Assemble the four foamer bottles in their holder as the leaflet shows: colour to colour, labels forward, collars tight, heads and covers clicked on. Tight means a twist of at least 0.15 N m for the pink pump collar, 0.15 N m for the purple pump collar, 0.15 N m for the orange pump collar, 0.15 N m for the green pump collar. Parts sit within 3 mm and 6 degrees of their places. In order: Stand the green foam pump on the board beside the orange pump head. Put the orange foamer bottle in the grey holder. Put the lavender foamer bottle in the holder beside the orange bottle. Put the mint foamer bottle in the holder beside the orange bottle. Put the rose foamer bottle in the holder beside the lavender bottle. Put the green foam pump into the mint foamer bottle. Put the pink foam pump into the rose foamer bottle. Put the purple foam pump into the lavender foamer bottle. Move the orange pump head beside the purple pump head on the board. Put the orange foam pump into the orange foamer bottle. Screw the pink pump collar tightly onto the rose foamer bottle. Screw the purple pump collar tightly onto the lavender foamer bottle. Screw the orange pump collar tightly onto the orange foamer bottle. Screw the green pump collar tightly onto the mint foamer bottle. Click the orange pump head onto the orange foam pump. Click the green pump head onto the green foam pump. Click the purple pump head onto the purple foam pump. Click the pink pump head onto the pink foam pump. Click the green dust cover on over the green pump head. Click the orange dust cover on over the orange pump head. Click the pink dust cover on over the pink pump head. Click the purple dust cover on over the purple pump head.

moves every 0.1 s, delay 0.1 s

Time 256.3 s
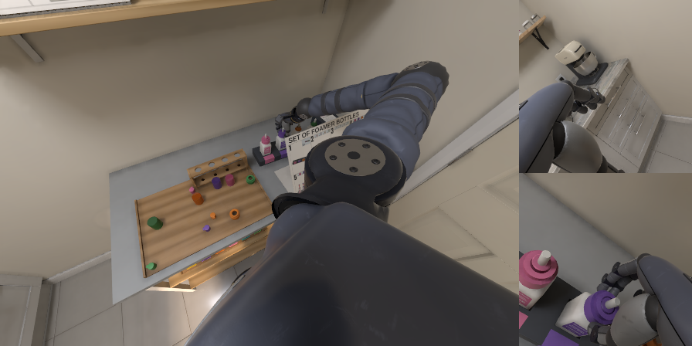C555 R526642409501600499457501591037t515520624i524573626m506572625r490540566l479540559e583548341 L359578203467594510590534474096t515512623i521394624m504394625r487393622l472396602e426529116 E446555

Rt502524494i499491498m500494497r500500497l500500497
Rt503534489i499485496m499489495
R500500500500509500500t503531490m499487495r500500497l501500498
R500501499500523500500t503530490i498482496m499485495r500500497l501501498
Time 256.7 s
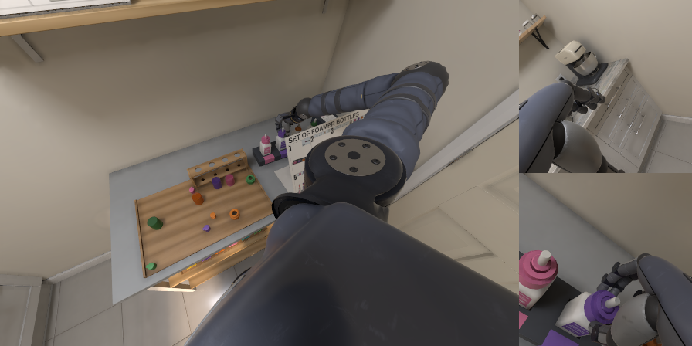C555 R526642409500600499462501593033t515524624i524573625m506572624r490540563l479540557e583548341 L359578203467594510590534474096t515512623i521394624m504394625r487393622l472396602e426529116 E446555

R500500500500531500500t504530490l501501498
R500500501500538500500i498483496m500486496r500500497l500500498
R500501501500546499500t504529490i498484496m500487496r500501497l500500498
R500501501500551499500t504527491i498485496m500488496l500500498
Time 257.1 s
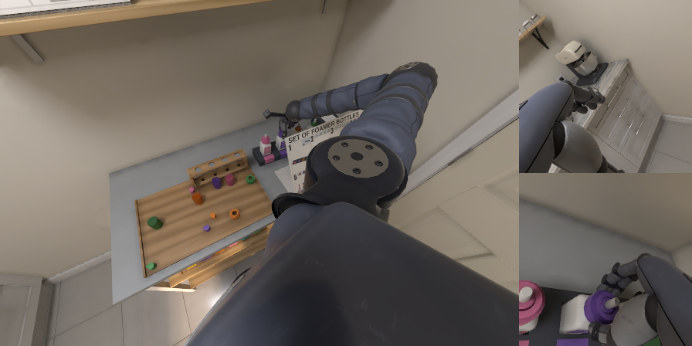C555 R526642409500600499519501598033t514523624i524572625m506571625r490540559l479540554e577550345 L359578203467594510590534474096t515512623i521394624m504394625r487393622l472396602e426529116 E446555

R500501500500552499500t504526492i499486497m500489497r500501497l500501498
R500501500500553499500t503524493i499487497m500490497l500501498
R500501500499553499500r500501498
R500501500499553499500t503523494
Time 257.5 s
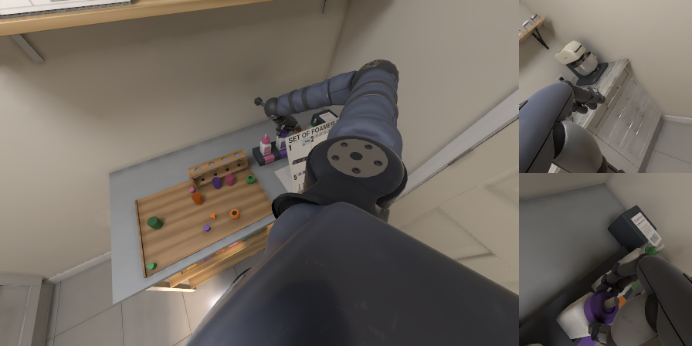C555 R527642409499600500577501563034t515523624i524572625m506572625r490541557l478541552e566552352 L359578203467594510590534474096t515512623i521394624m504394625r487393622l472396602e426529116 E446555

R500501500499553499500t503522494i498488497m500490497r500502499
R500501500499553499500
R500501500499552499500m500491497
R500501500499552499500t504523494m500490497e464512506
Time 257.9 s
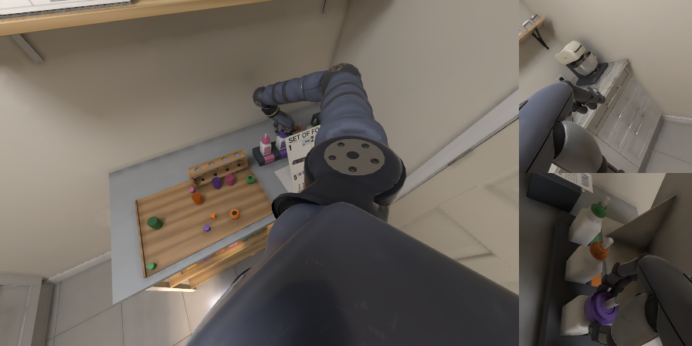C555 R527642409500600500598500479034t514523624i523572625m506572625r490543556l478542551e546558360 L359578203467594510590534474096t515512623i521394624m504394625r487393622l472396602e426529116 E446555

R500501500500552500500t504524493i499487497
R500500500500540500500t504525493m499489497
R500501499499519500500
R500500500
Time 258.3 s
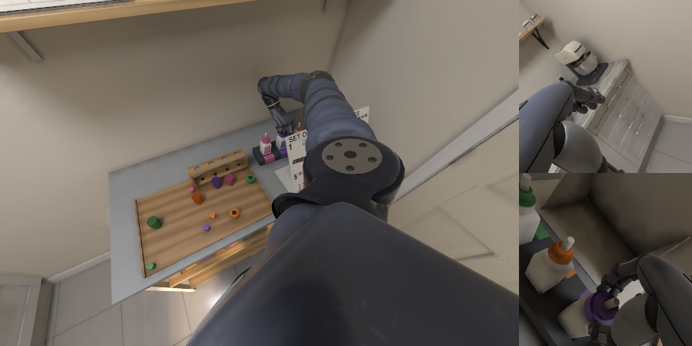C555 R526642409500600499571499429034t515523624i524572625m506571625r490543556l478542551e535562361 L359577203467594510590534474096t515512623i521394624m504394625r487393622l472396602e427529116 E446555

hold
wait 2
Rt502513498i499493499m500495499
Rt499500500i500499500m500499500
Rt500499500i500501500m500501500
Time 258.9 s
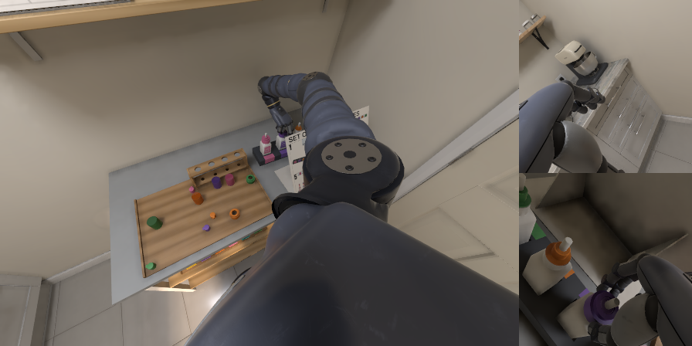C555 R526642409500600499571499430035t515522624i524573625m506572625r490543556l478542551e535562361 L359577203467594510590534474096t515512623i521394624m504394625r487393622l472396602e426529116 E446555

Rt500498500i500503500m500503500
Rt500497500i500504500m500504500
Rt500493500i500507500m500507500r500499502l500499501
Ri500504500m500505500r500496503l500499504
